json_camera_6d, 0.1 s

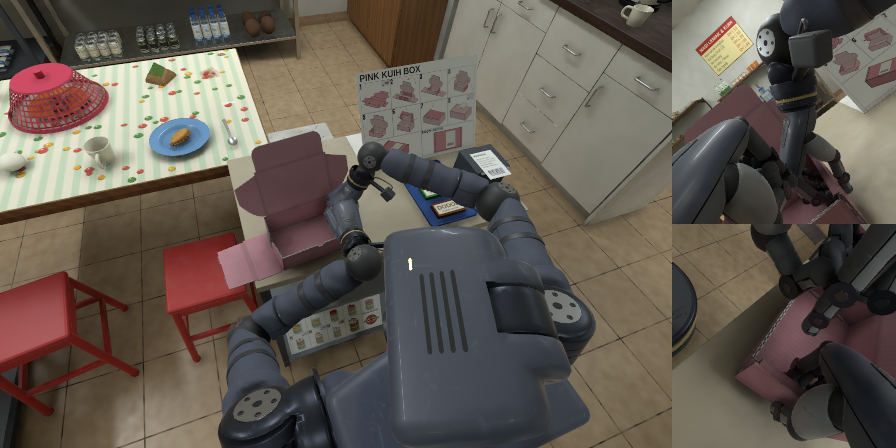R 32 -3 991, 14 52 84, -87 47 -14, 4, tips 16 42 123, 21 62 126, 4 61 124, -12 61 121, -27 60 109. L 19 -14 885, -16 7 98, 19 98 -4, 0, tips 21 -44 80, 18 -43 123, 6 -43 74, -10 -40 66, -22 -39 60. Base. Camera 1596, 3 -60 -80
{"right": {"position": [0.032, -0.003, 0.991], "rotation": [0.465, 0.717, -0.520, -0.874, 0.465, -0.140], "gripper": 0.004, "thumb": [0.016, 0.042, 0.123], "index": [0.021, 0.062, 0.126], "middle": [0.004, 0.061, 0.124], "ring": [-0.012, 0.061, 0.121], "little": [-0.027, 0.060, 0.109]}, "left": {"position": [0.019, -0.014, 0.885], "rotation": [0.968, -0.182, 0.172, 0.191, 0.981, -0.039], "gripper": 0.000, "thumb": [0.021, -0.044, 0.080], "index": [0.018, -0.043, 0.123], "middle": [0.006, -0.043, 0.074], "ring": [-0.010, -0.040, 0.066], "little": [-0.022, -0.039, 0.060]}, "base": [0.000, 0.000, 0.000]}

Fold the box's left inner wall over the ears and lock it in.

{"right": {"position": [0.032, -0.003, 0.992], "rotation": [0.463, 0.717, -0.521, -0.874, 0.466, -0.137], "gripper": 0.000, "thumb": [0.020, 0.067, 0.111], "index": [0.020, 0.050, 0.122], "middle": [0.005, 0.055, 0.121], "ring": [-0.012, 0.058, 0.120], "little": [-0.027, 0.060, 0.109]}, "left": {"position": [-0.027, -0.006, 0.864], "rotation": [0.997, -0.042, 0.072, 0.047, 0.996, -0.075], "gripper": 0.000, "thumb": [0.022, -0.044, 0.081], "index": [0.018, -0.047, 0.124], "middle": [0.006, -0.043, 0.074], "ring": [-0.010, -0.040, 0.066], "little": [-0.022, -0.039, 0.060]}, "base": [0.000, 0.000, 0.000]}
